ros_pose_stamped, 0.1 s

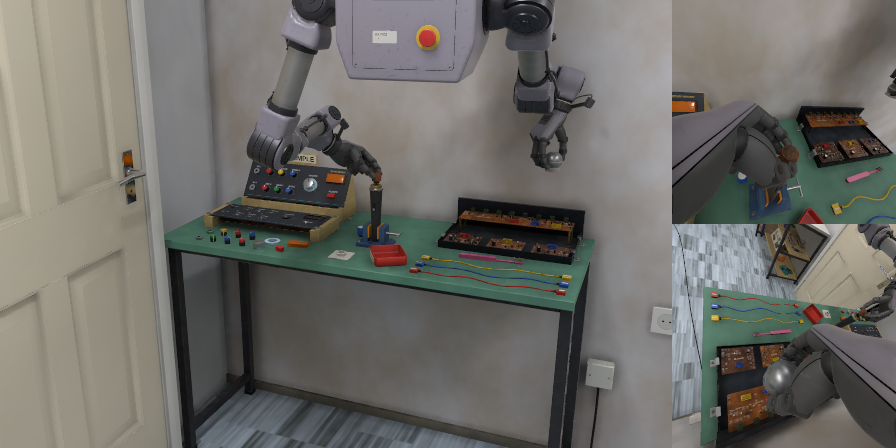R 574 -259 253, 18 -19 -97, -68 68 -26, 43, tips 15 17 124, 23 75 125, 5 75 125, -12 43 55, -28 40 51. L 427 216 212, -7 -72 -69, -100 2 7, 19, tips 15 -29 124, 22 -64 125, 5 -63 124, -12 -42 58, -28 -39 53. Base. Camera -1547 -402 744, 89 33 -31, 35 -94 -1
right_pose: {position: {x: 0.5737, y: -0.2588, z: 0.2534}, orientation: {x: -0.379, y: 0.916, z: -0.121, w: 0.047}}
right_gripper: {position: 0.0431}
right_thumb: {thumb_x: 0.0147, thumb_y: 0.0167, thumb_z: 0.1245}
right_index: {index_x: 0.0230, index_y: 0.0751, index_z: 0.1253}
right_middle: {middle_x: 0.0050, middle_y: 0.0746, middle_z: 0.1251}
right_ring: {ring_x: -0.0118, ring_y: 0.0430, ring_z: 0.0554}
right_little: {little_x: -0.0277, little_y: 0.0399, little_z: 0.0510}
left_pose: {position: {x: 0.4266, y: 0.2160, z: 0.2125}, orientation: {x: 0.654, y: -0.647, z: 0.249, w: 0.302}}
left_gripper: {position: 0.0193}
left_thumb: {thumb_x: 0.0148, thumb_y: -0.0289, thumb_z: 0.1238}
left_index: {index_x: 0.0220, index_y: -0.0639, index_z: 0.1253}
left_middle: {middle_x: 0.0050, middle_y: -0.0626, middle_z: 0.1245}
left_ring: {ring_x: -0.0116, ring_y: -0.0418, ring_z: 0.0584}
left_little: {little_x: -0.0275, little_y: -0.0393, little_z: 0.0532}
base: {forward: 0.0000, left: 0.0000, turn_left: 0.000}

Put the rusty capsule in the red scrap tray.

right_pose: {position: {x: 0.5740, y: -0.2588, z: 0.2537}, orientation: {x: -0.379, y: 0.916, z: -0.121, w: 0.047}}
right_gripper: {position: 0.0281}
right_thumb: {thumb_x: 0.0169, thumb_y: 0.0348, thumb_z: 0.1214}
right_index: {index_x: 0.0221, index_y: 0.0660, index_z: 0.1234}
right_middle: {middle_x: 0.0050, middle_y: 0.0665, middle_z: 0.1229}
right_ring: {ring_x: -0.0116, ring_y: 0.0422, ring_z: 0.0559}
right_little: {little_x: -0.0273, little_y: 0.0392, little_z: 0.0517}
left_pose: {position: {x: 0.4270, y: 0.2158, z: 0.2132}, orientation: {x: 0.654, y: -0.647, z: 0.249, w: 0.302}}
left_gripper: {position: 0.0045}
left_thumb: {thumb_x: 0.0194, thumb_y: -0.0584, thumb_z: 0.1125}
left_index: {index_x: 0.0210, index_y: -0.0464, index_z: 0.1193}
left_middle: {middle_x: 0.0050, middle_y: -0.0493, middle_z: 0.1187}
left_ring: {ring_x: -0.0116, ring_y: -0.0425, ring_z: 0.0576}
left_little: {little_x: -0.0275, little_y: -0.0394, little_z: 0.0517}
base: {forward: 0.0001, left: 0.0000, turn_left: 0.000}
